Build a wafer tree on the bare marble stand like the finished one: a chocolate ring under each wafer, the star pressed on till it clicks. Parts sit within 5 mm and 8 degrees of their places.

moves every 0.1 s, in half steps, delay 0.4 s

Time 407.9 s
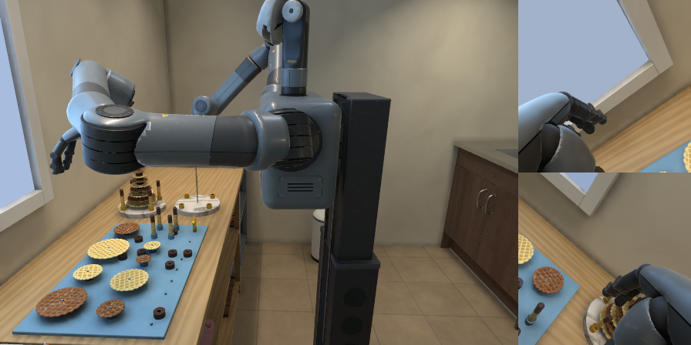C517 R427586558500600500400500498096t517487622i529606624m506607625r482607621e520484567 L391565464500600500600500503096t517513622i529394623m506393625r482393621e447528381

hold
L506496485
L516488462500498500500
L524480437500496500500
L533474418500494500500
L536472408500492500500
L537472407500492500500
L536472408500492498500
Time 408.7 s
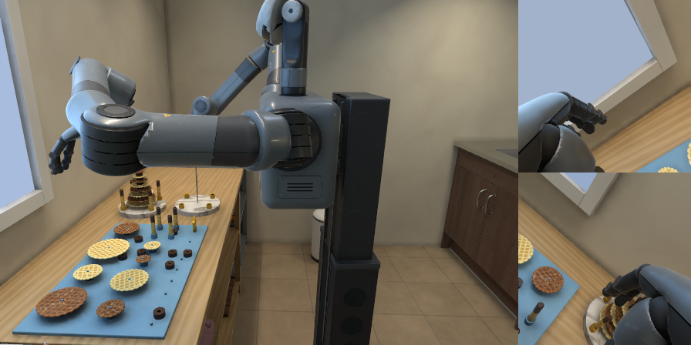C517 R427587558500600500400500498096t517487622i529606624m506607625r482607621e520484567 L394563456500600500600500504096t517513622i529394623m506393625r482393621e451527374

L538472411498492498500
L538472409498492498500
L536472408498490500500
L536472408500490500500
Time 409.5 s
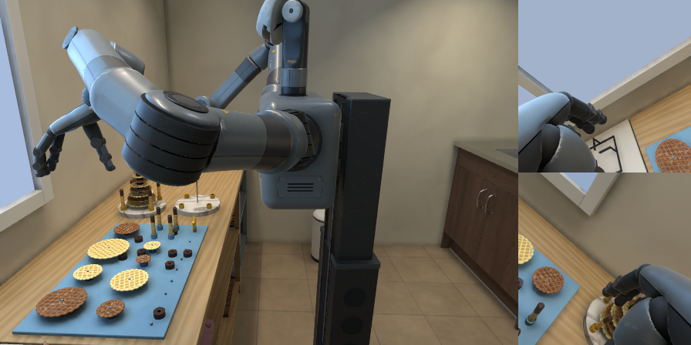C517 R427587558500600500400500498096t517487622i529606624m506607625r482607621e520484567 L411550416499600500599501517096t517513622i529394623m506393625r482393621e483519345

L536472410500490500500
L536472408500490500500
L536472408500492500500
L536472408500492500500e596474531
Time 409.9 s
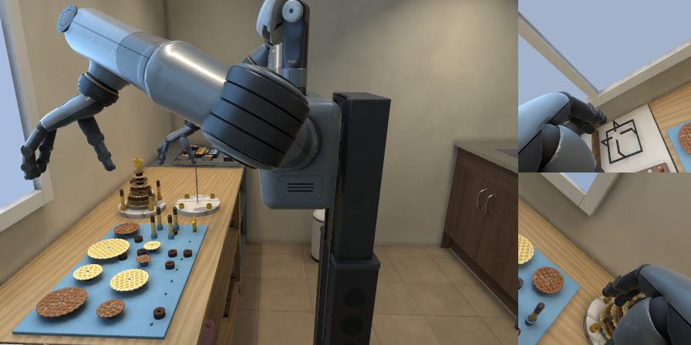C517 R427587558500600500400500498096t517487622i529606624m506607625r482607621e520484567 L420544396500600500597500524096t517513622i529394623m506393625r482393621e508511341

L536472408500492498500
L534472408500492498500
L534472408498492500500e554510518
L533474420498494500500e536526504
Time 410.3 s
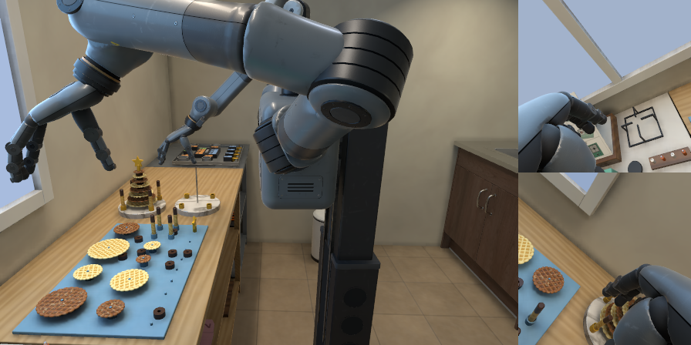C517 R427586558500600500400500498096t517487622i529606624m506607625r482607621e520484567 L427539378500600500596500529096t517513622i529394623m506393625r482393621e528503345

L526480435500494500500e521530495
L515488458
L505496483
hold
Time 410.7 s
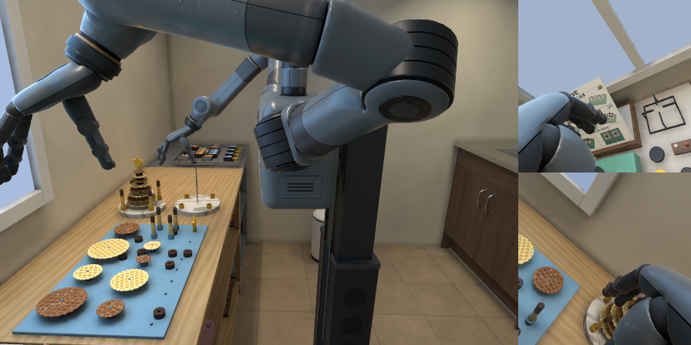C517 R427587558500600500400500498096t517487622i529606624m506607625r482607621e520484567 L437532356500600500594500535096t517513622i529394623m506393625r482393621e545504351

hold
hold
hold
B499500501
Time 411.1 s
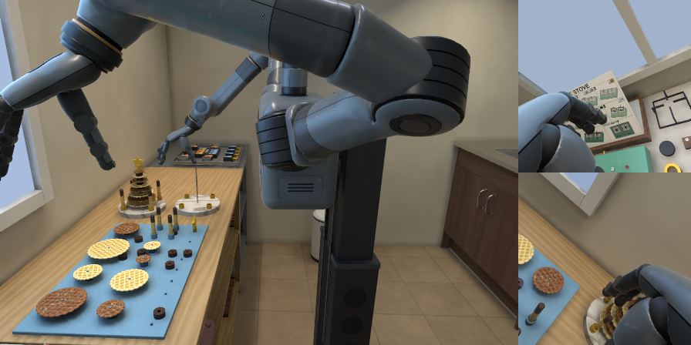C517 R427586558500600500400500498096t517487622i529606624m506607625r482607621e520484567 L439530351500600500593500537096t517513622i529394623m506393625r482393621e547507351

B494500510
B484500526
R504498499 L506498499 B474499544
R509494495 L515496496 B466498557
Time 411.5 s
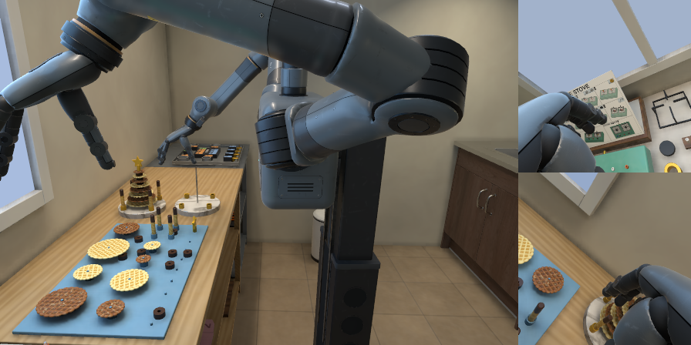C517 R427586558500600500400500498096t517487622i529606624m506607625r482607621e520484567 L439530351500600500593500537096t517513622i529394623m506393625r482393621e547506351

L517496495 B461498565
B459497566
B459497566
B463498559
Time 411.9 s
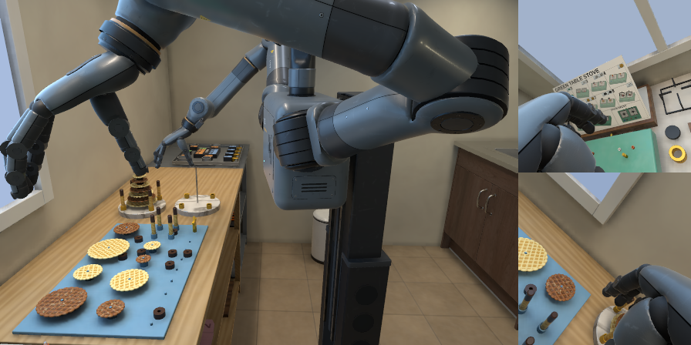C517 R427587545500600500401500486096t517487622i529606624m506607625r482607621e518484566 L463530341500600500588500547096t517513622i529394623m506393625r482393621e571506354

B469498548
B477499535
R496502499 B487499519
L490502498
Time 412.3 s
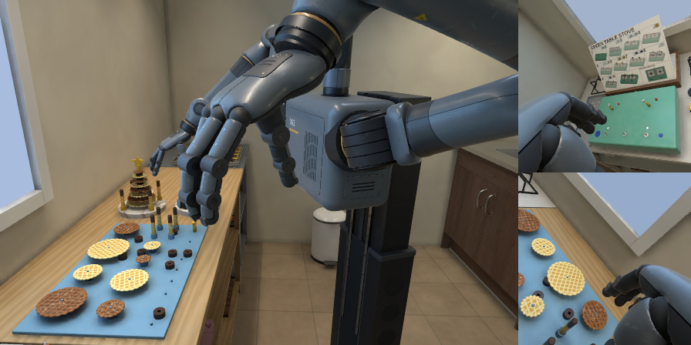C517 R431586524500600500406500467096t517487622i529606624m506607625r482607621e516484562 L508530331499600500577500564096t517513622i529394623m506393625r482393621e610507366

R492504501 L486502500
hold
hold
hold
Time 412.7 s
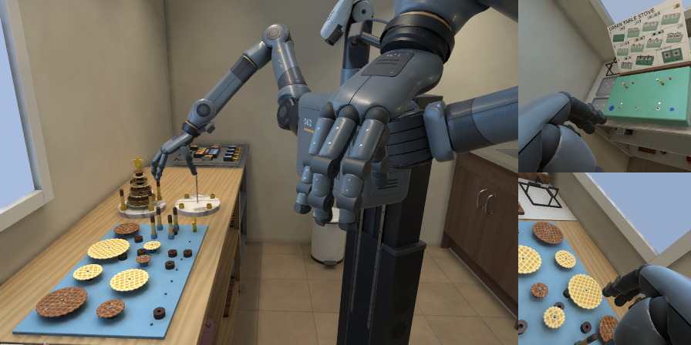C517 R435586517499600500408499460096t517487622i529606623m506607625r482607621e516483561 L525530330499600500572501569096t517513622i529394623m506393625r482393621e623507372

hold
hold
hold
hold
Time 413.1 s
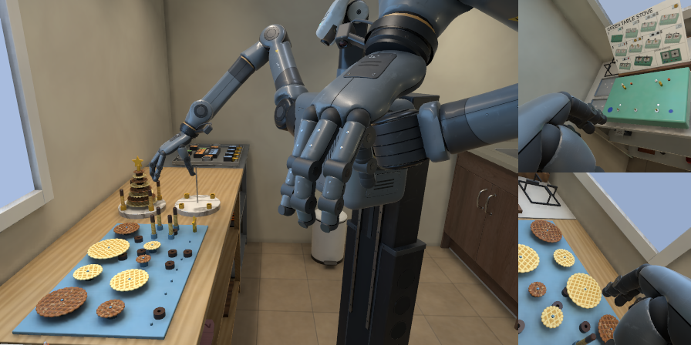C517 R433587518500600500408500461096t517487622i529606623m506607625r482607621e516484561 L522530331500600500572500569096t517513622i529394623m506393625r482393621e622506371

hold
hold
R501498494498498502500
R495500483495496503500
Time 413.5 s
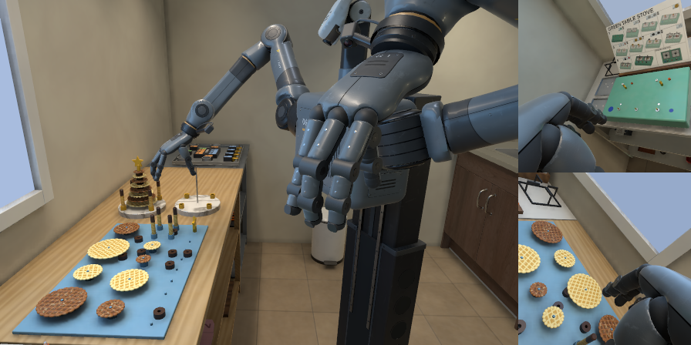C517 R433587518500600500408500460096t517487622i529606623m506607625r482607621e516484561 L523530330500600500572500569096t517513622i529394623m506393625r482393621e623506371

R488502470493494505500
R484500459491490509500
R482498447488488510500
R481496436486486514500
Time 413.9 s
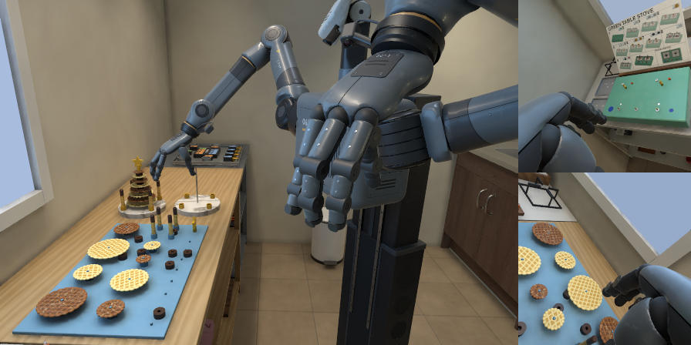C517 R433586516498600499409498459096t517487622i529606623m506607625r482607621e515485562 L523530330500600500572500569096t517513622i529394623m506393625r482393621e623506371

R478492430483486518500
R475486425481488519500e467550529
R473482423481490521500e465558529
R471478425481494521500e463570531
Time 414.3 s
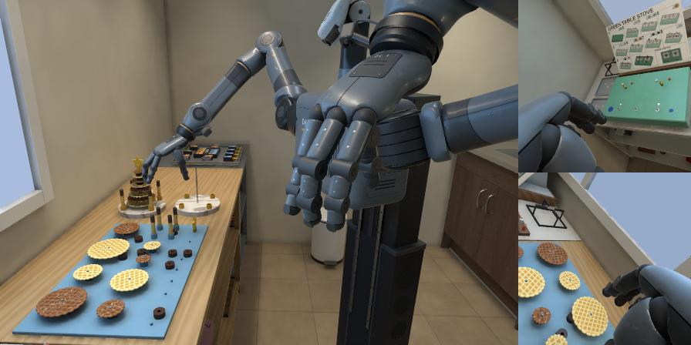C517 R429586504491599489413487452096t517487622i529606623m506607625r482607621e510491567 L523530330500600500572500569096t517513622i529394623m506393625r482393621e623506371

R471472427479498521500
R470468433478502523500
R468466443481506521500
R467466452481510517500
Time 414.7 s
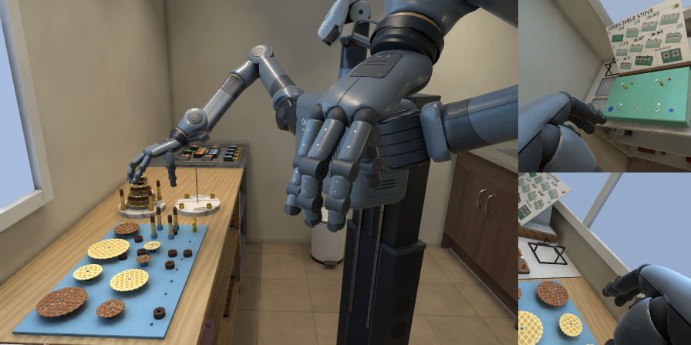C517 R423582487478594474421468449096t517487622i529606623m506607625r482607621e502503573 L523530330500600500572500569096t517513622i529394623m506393625r482393621e623507371

R469472463484514514500e472608510
R471478475489516508500e478616501
R476486488492518501500e484610496
R480496497494520497500e490612486
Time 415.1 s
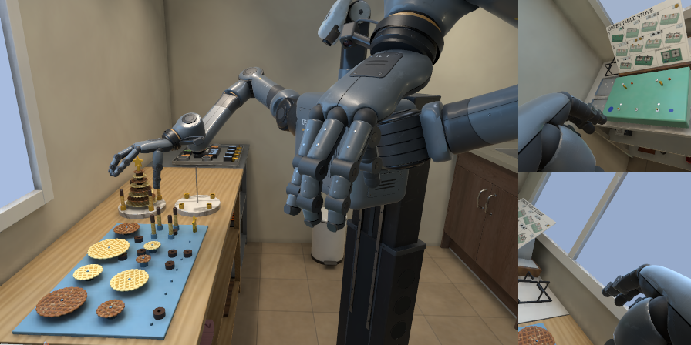C517 R416575473464585462425449458096t517487622i529606623m506607625r482607621e494523577 L523530330500600500572500569096t517513622i529394623m506393625r482393621e623507371

R486506502497518491500e495614479
R491516509500514486500e502606474
R496528516501514480500e509600469
R499536520501514478500e514596464
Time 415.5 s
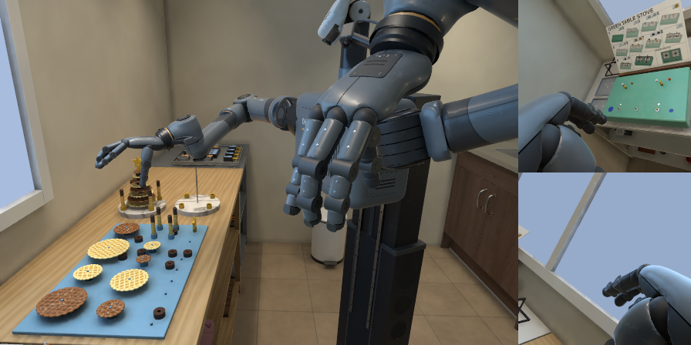C517 R411572469458582461421446470096t517487622i529606623m506607625r482607621e491541577 L523530330500600500572500569096t517513622i529394623m506393625r482393621e623506371

R507544521502512474500e518590460
R513548520502510472500e521582457
R520550517501508470500e523572455
R524550516501504470500e525564455
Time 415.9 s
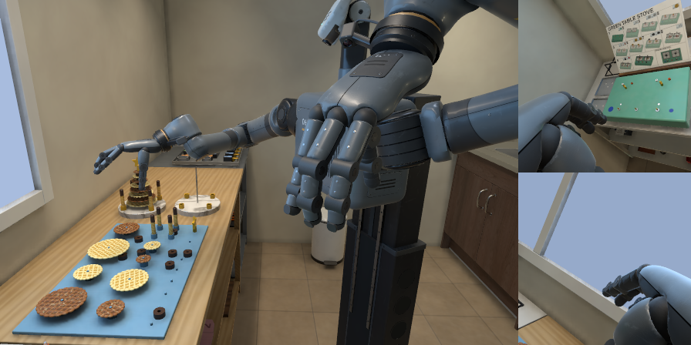C517 R410578472466588466411459481096t517487622i529606623m506607625r482607621e492570569 L523530330500600500572500569096t517513622i529394623m506393625r482393621e623506371

R526548514502502472500e525556457
R526544512502500476500e522546461
R527538510501498478500e522538465
R525532506501496480500e519532469
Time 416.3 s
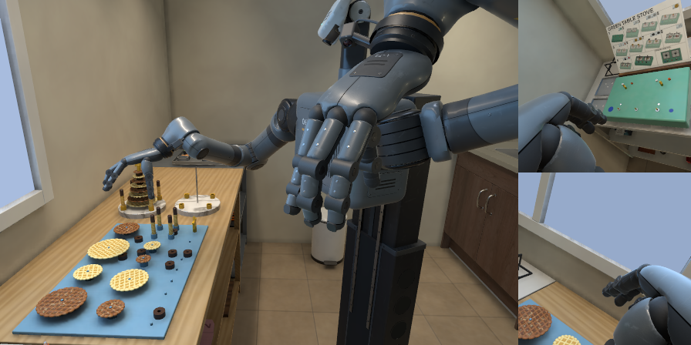C517 R414588476483593468404478486096t517487622i529606623m506607625r482607621e496583562 L523530330500600500572500569096t517513622i529394623m506393625r482393621e623506371

R522526503500496484500e514524474
R518520503500498486500e513518480
R514514502500500490500e508512485
Re505506493
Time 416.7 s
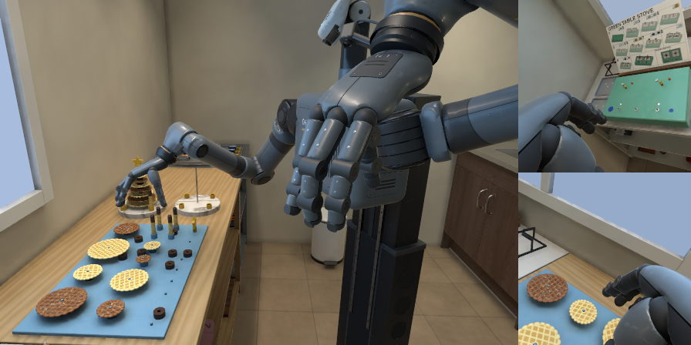C517 R421598479503595469401498484096t517487622i529606623m506607625r482607621e503595552 L523530330500600500572500569096t517513622i529394623m506393625r482393621e623506371

R502502500
R500500500500498500500
hold
hold
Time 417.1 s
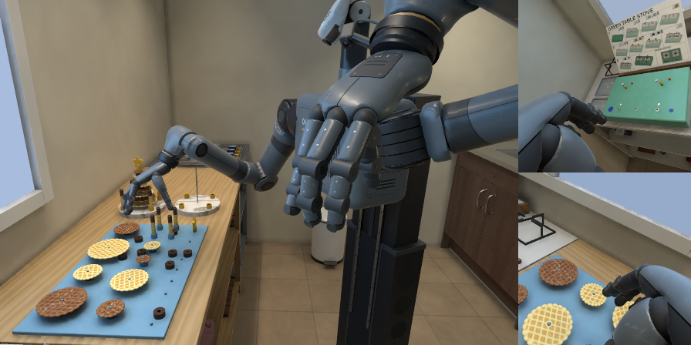C517 R425601479510594469402505483096t517487622i529606623m506607625r482607621e506598548 L523530330500600500572500569096t517513622i529394623m506393625r482393621e623506371

hold
Rm500492500r500498500
Rm500470495r502475501
Ri500499500m500447475r505445485
Rm500447454r505440460
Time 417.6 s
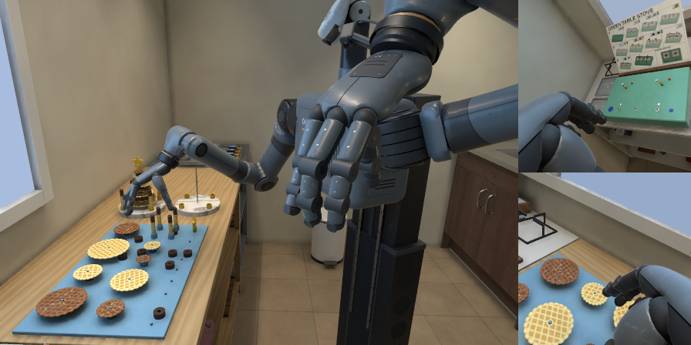C517 R424601479511594469402505482096t517487622i529606623m506607625r482607621e506598549 L523530330500600500572500569096t517513622i529394623m506393625r482393621e623506371

Rm500468457r502460446
Rr501485464
hold
Rr500500495
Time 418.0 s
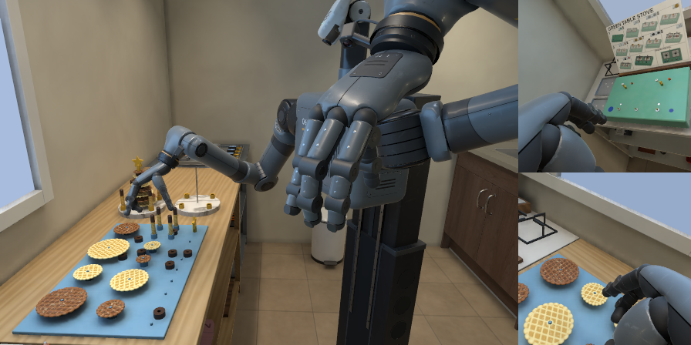C517 R424601479510594469402505482076t517487622i529605624m506555601r487554607e505598549 L523530330500600500572500569096t517513622i529394623m506393625r482393621e623506371

R502504502t500503501i499492502m500500499r500501496
R510524504t500508502i499486502
R517548505t500512502i499484501
R525572506t500510501i499489500
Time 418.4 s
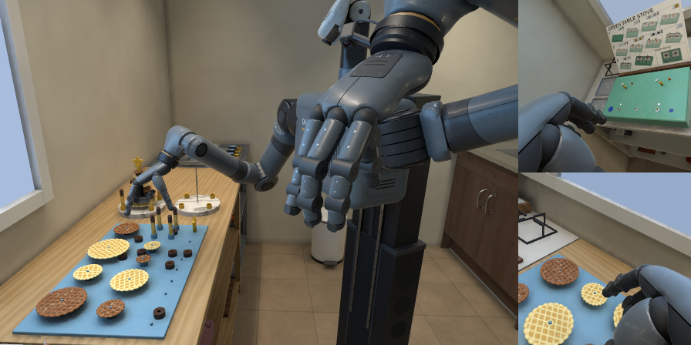C517 R424601479510594469402505482071t517487622i529605624m506544576r487539571e505598549 L523530330500600500572500569096t517513622i529394623m506393625r482393621e623506371

R531588509t500511500i499490500
R533590509500502500500t500510500i500496500
R529584507t500510500i500496500
R519568505t500504500i500495499m500500499r500500499
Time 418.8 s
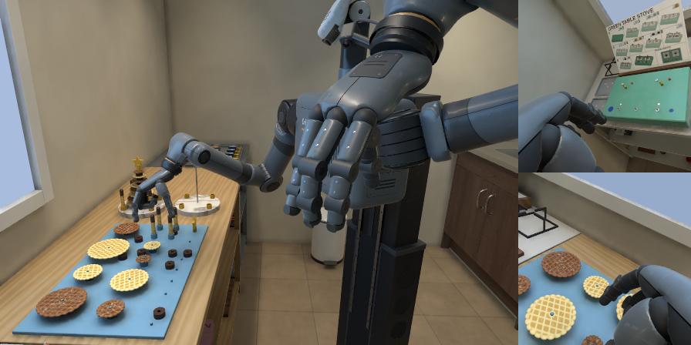C517 R428611480511594469402505482052t517498624i527588625m506544575r487540567e513600550 L523530330500600500572500569096t517513622i529394623m506393625r482393621e623506371

R510546504t501517499i499480497m500500497r500500497
R504522501t500501500i500499500m500499500r500499500
R500506500t500503499i500499500m500500501r500500501
Rt499494500i501511501
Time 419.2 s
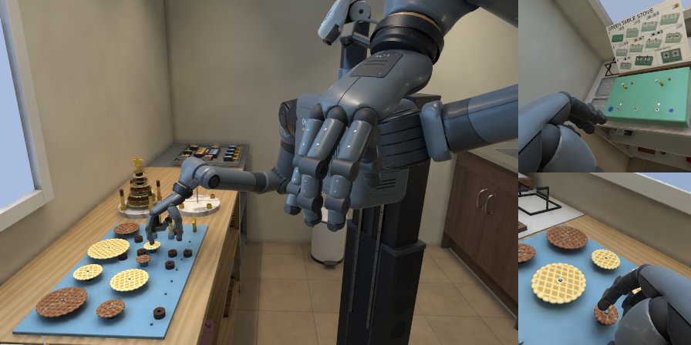C517 R434629482510594469402505483038t517509624i527582625m506544575r487540567e526601551 L523530330500600500572500569096t517513622i529394623m506393625r482393621e623506371

hold
R500502498t500502500i500497500
R503510492t500506500i500495500
R504520486
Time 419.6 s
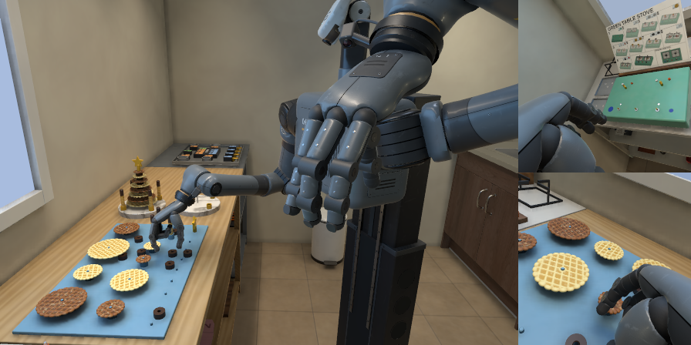C517 R435632482510594469402505483031t517513623i526578625m506544575r487540567e527602551 L523530330500600500572500569096t517513622i529394623m506393625r482393621e623506371

R505530483t500501500i500499500
R505534481t500511498i499489498m500500499r500500498
R502532488t500501500i500498500m500499500r500500499
R501528496t500509499i499491499m500500499
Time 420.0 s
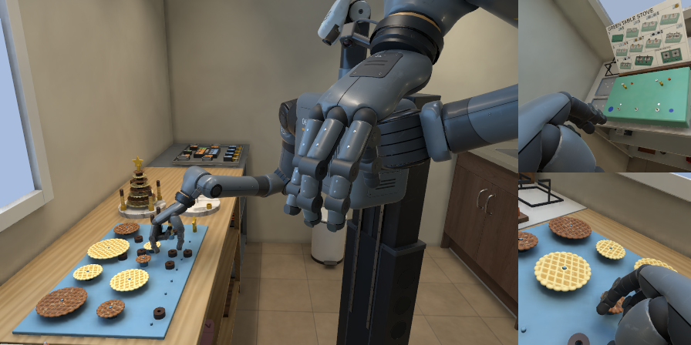C517 R435634481510594469402505483028t517516624i526576625m506544575r487540567e528602550 L523530330500600500572500569096t517513622i529394623m506393625r482393621e623506371

R500522500t500497501i501504501m500500501r500500501
R502516500
hold
R500502500
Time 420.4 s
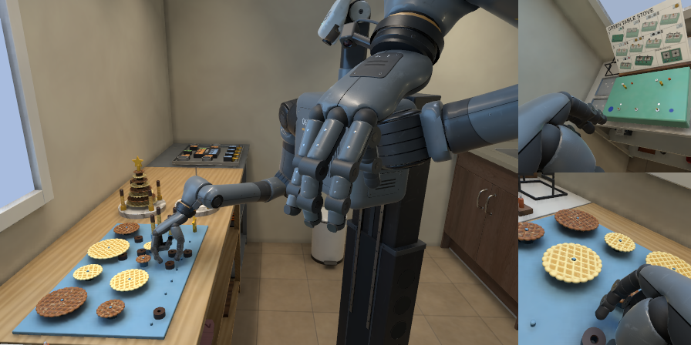C517 R436641478510594469402505483020t517521623i526571624m506544575r487540566e529603548 L523530330500600500572500569096t517513622i529394623m506393625r482393621e623506371

hold
hold
R500500502t500505500i500497500
R500500502498498500500t500506500i499492500
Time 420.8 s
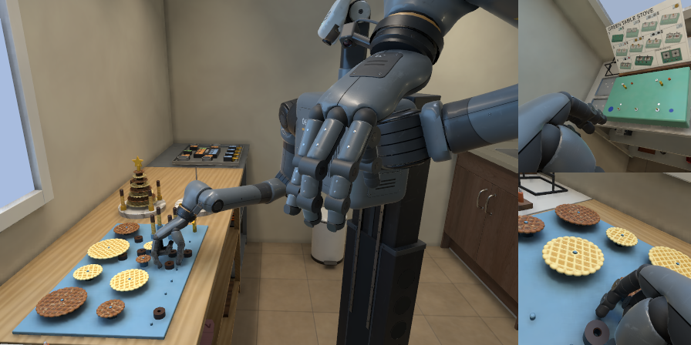C517 R436644478510594469402505483023t517519624i526574625m506544575r487540567e530604547 L523530330500600500572500569096t517513622i529394623m506393625r482393621e623506371

Rt500506500i500496500
Rt500505500i500495500
Rt500501500i500499500
Rt500504499i500495499m500500499r500500499
Rt500508498i499492498m500500497r500500497
Rt500505499i500495499
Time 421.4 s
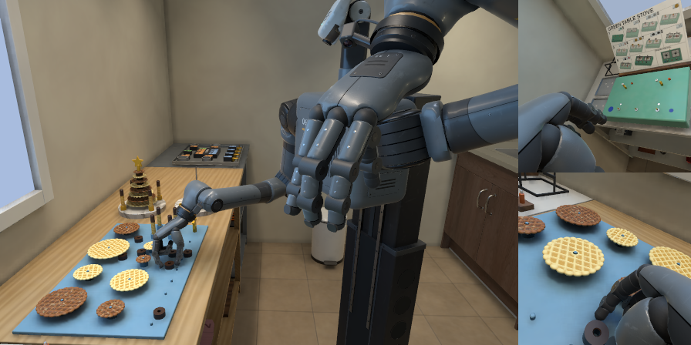C517 R436643478511594468402505482016t517524624i525568625m506544575r487540567e529603548 L523530330500600500572500569096t517513622i529394623m506393625r482393621e623506371

Rm500500497r500500497
Rm500500497r500500497
Rm500500497r500500497
Rt501505499i500495499m500500497
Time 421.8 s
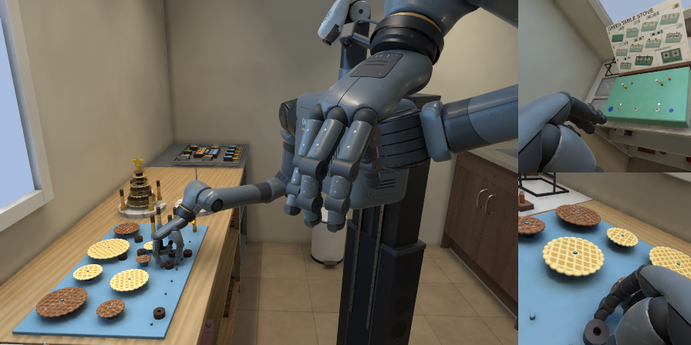C517 R436644478511594468402505482012t517526623i525566624m506544574r487540565e529603548 L523530330500600500572500569096t517513622i529394623m506393625r482393621e623506371

Rm500500497r500501498
R500496500t501506499i500494499m500500497
R500490500r500501498
R500482500m500500498
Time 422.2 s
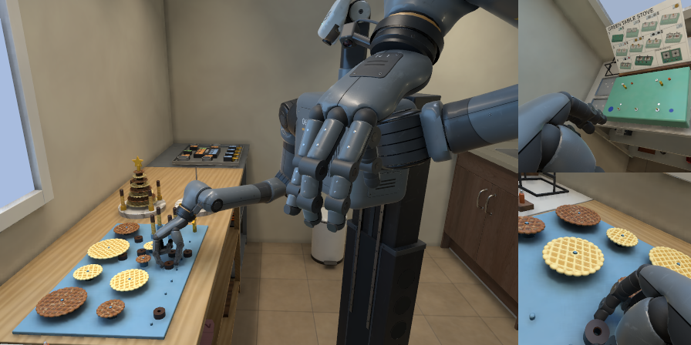C517 R436644478511594468402505482012t517526623i525566625m506544570r487540561e529603548 L523530330500600500572500569096t517513622i529394623m506393625r482393621e623506371

R499474504
R501458522
R501444545
R501442569
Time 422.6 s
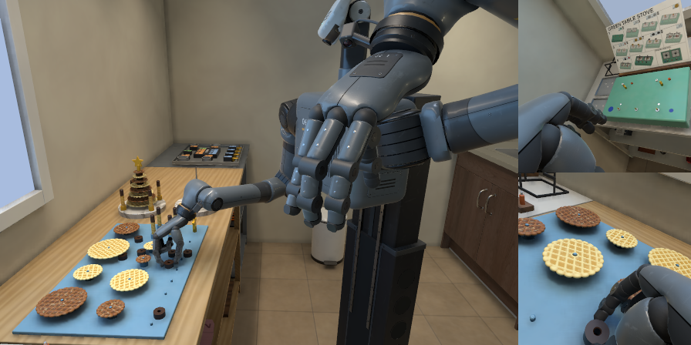C517 R436641478511594468402505482012t517527623i525565625m506544566r487542559e529603548 L523530330500600500572500569096t517513622i529394623m506393625r482393621e623506371

R503448587500500500500
R503458598i499493498r500501499
R501464601
R501466601502500500500m500501499
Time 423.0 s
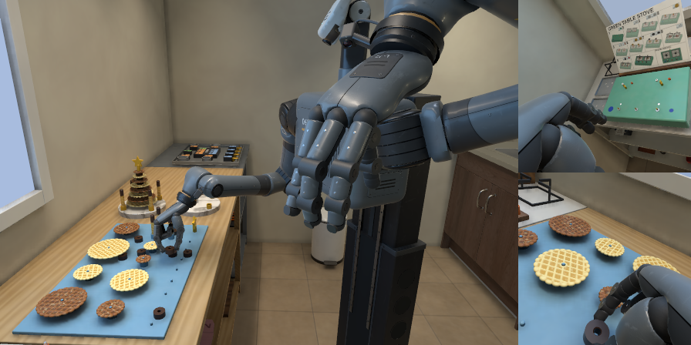C517 R436631487511594468402505482012t517527623i525565625m506544566r487542559e530600555 L523530330500600500572500569096t517513622i529394623m506393625r482393621e623506371

R501466601t502507498
R500470603t502508498i499492498
R502470604m500500499r500500499
R502470604t501509498
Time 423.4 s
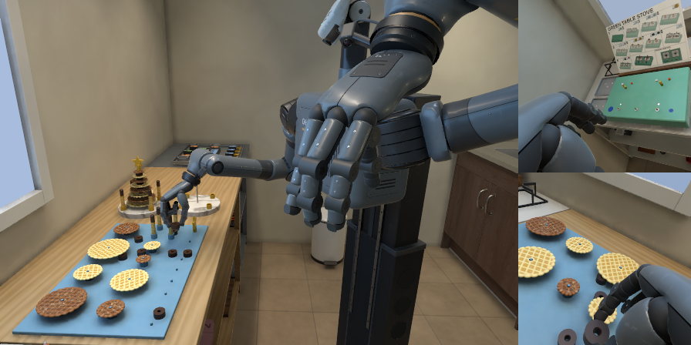C517 R436623507510594468402505482012t517526624i525565625m506544566r487542558e534594563 L523530330500600500572500569096t517513622i529394623m506393625r482393621e623506371

R500470603t502510498i499491497m500500499
R501468601i499490497
R501468601
R500470603
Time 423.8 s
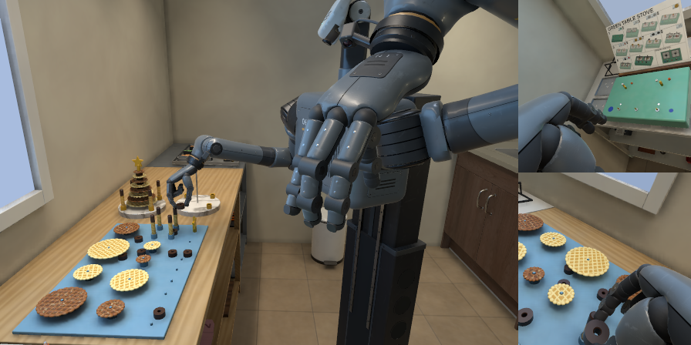C517 R435616530510594468402505482012t517527623i525565625m506545564r486543557e540586570 L523530330500600500572500569096t517513622i529394623m506393625r482393621e623506371

R502470604
R502470604
R500468603502500500500
R501468601
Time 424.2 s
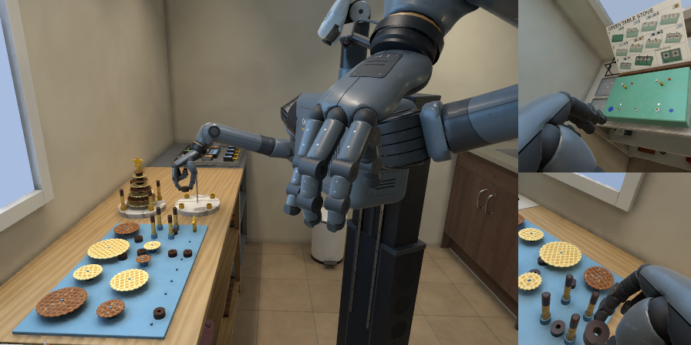C517 R435609552510594468402505482012t517527623i525565625m506545564r486542557e541581574 L523530330500600500572500569096t517513622i529394623m506393625r482393621e623506371

R501470601
R501472601
R501472595
R500480577
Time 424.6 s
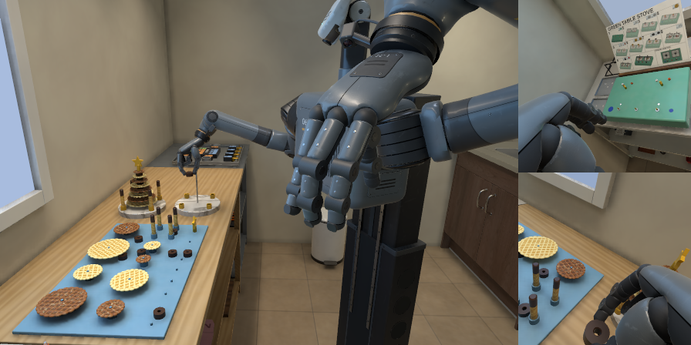C517 R435602576510594468402505482012t517527623i525565625m506545564r486542557e539576578 L523530330500600500572500569096t517513622i529394623m506393625r482393621e623506371

R500488555
R500496528
hold
R500500498502502500500
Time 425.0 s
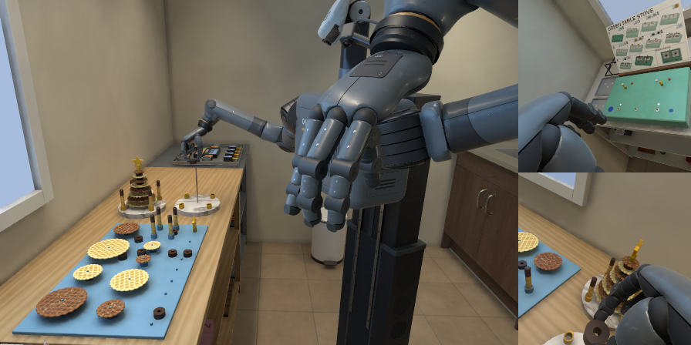C517 R434595599510594468402505482012t517527623i525565625m506545564r486542557e530569582 L523530331500600500572500569096t517513622i529394623m506393625r482393621e623506371

hold
R502500500
hold
hold
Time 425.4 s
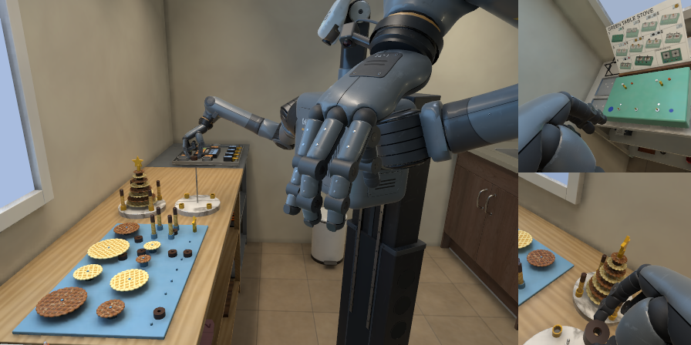C517 R434594602510594469402505483012t517527623i525565625m506545564r486542557e529568582 L523530330500600500572500569096t517513622i529394623m506393625r482393621e623506371

hold
R502500500
hold
R500500500
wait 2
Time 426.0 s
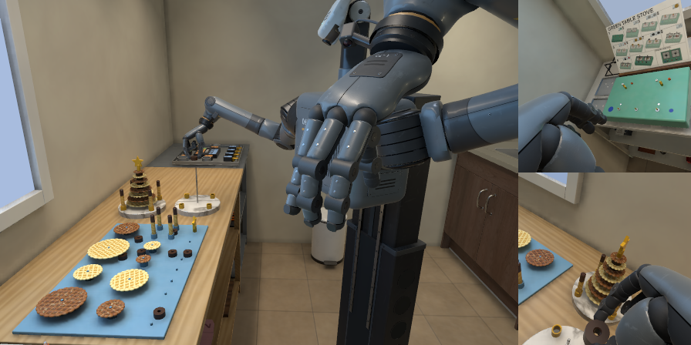C517 R434594602510595469402505483012t517527623i525565625m506545564r486542557e529568582 L523530330500600500572500569096t517513622i529394623m506393625r482393621e623506371

R504502486
R510504473498500500500
R513506470
R510508473498500500500
R504514484
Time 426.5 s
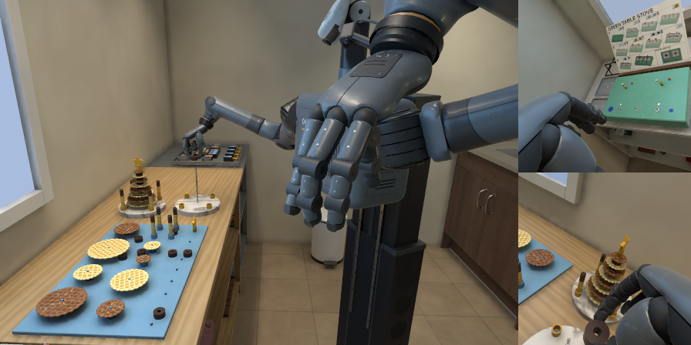C517 R434595602510595469402505483012t517527623i525565625m506545564r486542557e529568582 L523530330500600500572500569096t517513622i529394623m506393625r482393621e623506371

R501516496
R500516500
R500514500
R500514500
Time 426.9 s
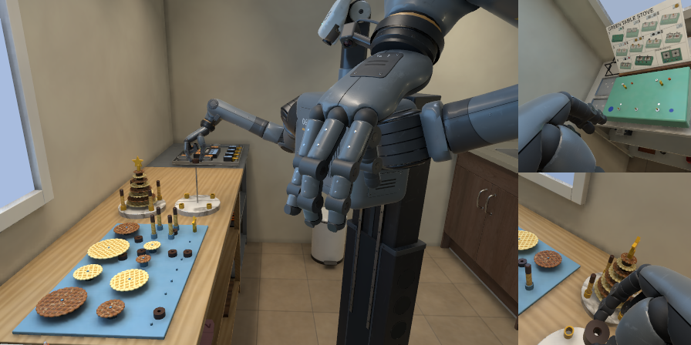C517 R437597596510594468402505483012t517527623i525565625m506545564r486542557e534571581 L523530330500600500572500569096t517513622i529394623m506393625r482393621e623506371

R500516500
R500520500
R500522500
R500530500
